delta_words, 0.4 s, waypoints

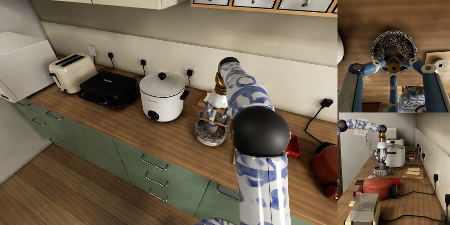R 214 500 497, 0 100 0, 51 0 -86, 44, tips 0 -30 146, 26 15 146, -26 15 146. Base. Camera 629, 0 69 73, 100 0 0

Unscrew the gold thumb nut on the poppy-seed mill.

R down 2 cw 38t500500500i500500500m500500500 B500500500
